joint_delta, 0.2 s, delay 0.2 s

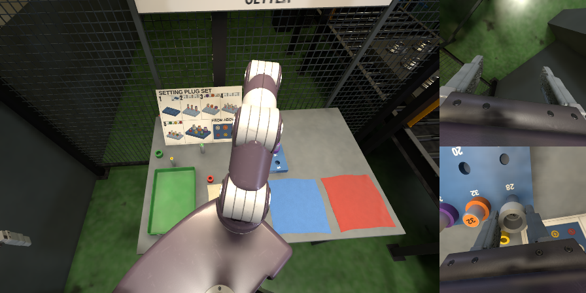R joints 54 46 33 84 1 17 -16, 293 -508 104, 1 0 -100, 63 77 0, 42. L joints 26 37 8 96 0 38 -26, 446 377 263, 0 0 -100, 0 100 0, 94. Torso joints 894. Base. Head -43 57. Camera -6 -49 906, 39 -37 -84, -68 -73 0

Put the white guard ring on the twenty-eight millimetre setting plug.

R501517502489501492498490 B500500500 E500500
